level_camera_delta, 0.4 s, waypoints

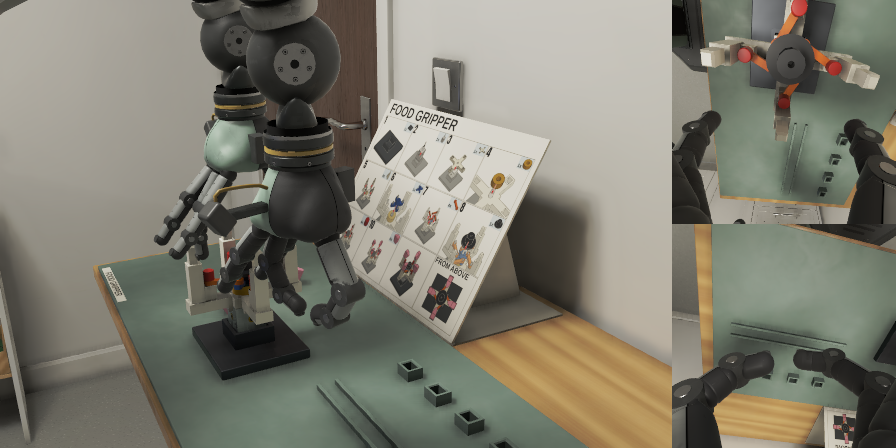R -35 296 610, 1 100 0, -67 0 75, 14, tips 0 -17 129, 23 102 129, 0 15 131, -23 102 129. L -115 295 842, 0 100 0, 88 0 48, 109, tips 0 64 148, 23 -103 129, 0 -63 149, -23 -99 133. Base. Camera 479, -1 32 95, 100 4 0

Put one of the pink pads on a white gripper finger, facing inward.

R500500500500500500501t500500500i500500500m500500500r500500500 L501499501500499500517t500509497i500500500m500491497r500496496 B500500500
